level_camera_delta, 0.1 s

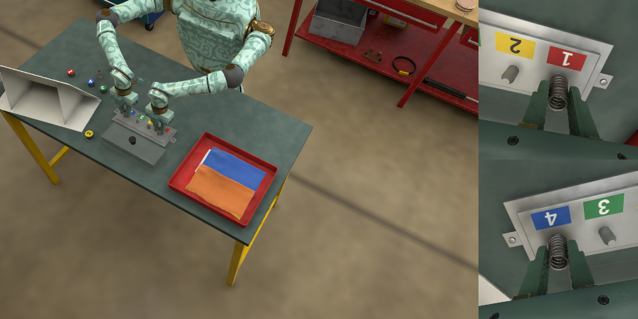R -380 1376 1048, -8 99 -15, 88 0 -47, 23. L -222 1374 963, -7 99 -14, 89 0 -45, 23. Base. Camera 2271, 8 85 52, 100 -9 0

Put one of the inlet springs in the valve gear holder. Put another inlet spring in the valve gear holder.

R500503500500500500496 L500502498500500500495 B500500500
